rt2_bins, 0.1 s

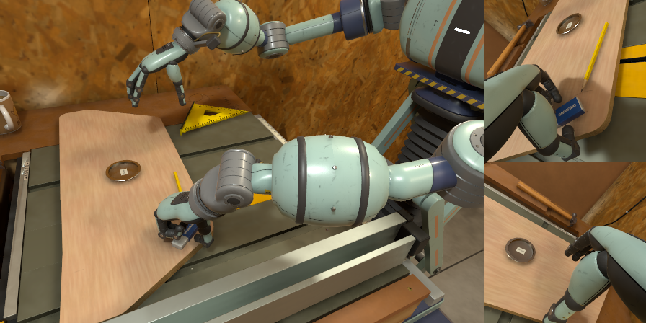R 689 -279 148, 8 -1 -100, 99 -14 8, 94, tips 14 -8 124, 21 101 126, 4 101 125, -12 102 122. L 726 26 14, -1 1 -100, -64 77 1, 24, tips 17 -20 106, 16 -76 107, 6 -43 73, -10 -40 65. Camera 823 417 488, -38 -71 -59, -90 43 6

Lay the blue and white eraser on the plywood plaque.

0 128 128 128 128 128 128 6 128 128 128 128 128 128 128 128 128 128 128 128 128 128 128 128 128 128 197 128 128 128 128 129 129 128 128 128 128 128 128
